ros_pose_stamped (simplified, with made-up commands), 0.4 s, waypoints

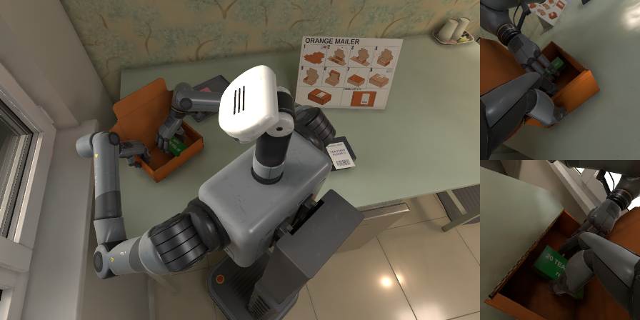R 523 -9 1038, -1 0 -100, -7 100 0, 54, tips 17 11 124, 27 81 125, 6 81 125, -16 82 121. L 535 136 1041, 0 0 -100, 1 100 0, 3, tips 17 -38 122, 24 -58 124, 6 -58 124, -14 -57 120. Base. Camera -128 257 1938, 39 -38 -84, -68 -73 2
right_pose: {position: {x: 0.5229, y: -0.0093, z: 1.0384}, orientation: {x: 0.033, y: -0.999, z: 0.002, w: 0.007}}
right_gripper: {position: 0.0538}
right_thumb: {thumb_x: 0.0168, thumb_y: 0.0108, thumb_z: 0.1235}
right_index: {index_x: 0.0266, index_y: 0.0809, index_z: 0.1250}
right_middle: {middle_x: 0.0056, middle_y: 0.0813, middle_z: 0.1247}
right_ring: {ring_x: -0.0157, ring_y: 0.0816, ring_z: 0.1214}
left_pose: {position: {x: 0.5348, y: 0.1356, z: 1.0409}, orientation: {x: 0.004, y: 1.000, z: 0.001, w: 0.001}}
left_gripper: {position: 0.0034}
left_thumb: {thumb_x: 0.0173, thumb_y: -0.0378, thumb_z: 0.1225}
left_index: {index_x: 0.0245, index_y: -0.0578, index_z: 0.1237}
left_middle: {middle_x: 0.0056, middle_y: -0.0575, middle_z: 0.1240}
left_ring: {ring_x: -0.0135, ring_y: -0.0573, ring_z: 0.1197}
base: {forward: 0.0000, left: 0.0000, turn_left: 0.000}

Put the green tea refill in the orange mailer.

right_pose: {position: {x: 0.5224, y: -0.0107, z: 1.0199}, orientation: {x: 0.033, y: -0.999, z: 0.001, w: 0.005}}
right_gripper: {position: 0.0390}
right_thumb: {thumb_x: 0.0173, thumb_y: 0.0143, thumb_z: 0.1235}
right_index: {index_x: 0.0266, index_y: 0.0789, index_z: 0.1250}
right_middle: {middle_x: 0.0056, middle_y: 0.0798, middle_z: 0.1247}
right_ring: {ring_x: -0.0156, ring_y: 0.0805, ring_z: 0.1209}
left_pose: {position: {x: 0.5345, y: 0.1356, z: 1.0411}, orientation: {x: 0.004, y: 1.000, z: 0.002, w: 0.001}}
left_gripper: {position: 0.0000}
left_thumb: {thumb_x: 0.0218, thumb_y: -0.0639, thumb_z: 0.1104}
left_index: {index_x: 0.0225, index_y: -0.0381, index_z: 0.1140}
left_middle: {middle_x: 0.0056, middle_y: -0.0497, middle_z: 0.1208}
left_ring: {ring_x: -0.0137, ring_y: -0.0556, ring_z: 0.1189}
base: {forward: 0.0003, left: 0.0000, turn_left: 0.000}
